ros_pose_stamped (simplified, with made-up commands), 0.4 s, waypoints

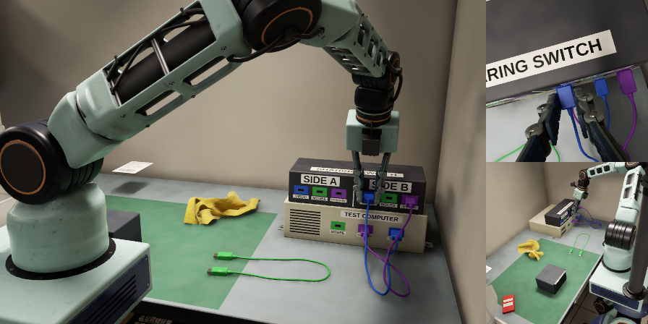R 482 -408 960, 35 0 -94, 1 -100 0, 21. Base. Camera -460 -438 1282, 91 30 -27, 31 -95 -1
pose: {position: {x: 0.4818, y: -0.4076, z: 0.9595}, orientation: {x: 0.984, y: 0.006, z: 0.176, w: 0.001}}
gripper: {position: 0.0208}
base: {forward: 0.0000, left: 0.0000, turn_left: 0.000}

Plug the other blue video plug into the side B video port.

pose: {position: {x: 0.4808, y: -0.4079, z: 0.9596}, orientation: {x: 0.985, y: 0.010, z: 0.172, w: 0.000}}
gripper: {position: 0.0320}
base: {forward: -0.0001, left: -0.0002, turn_left: 0.000}
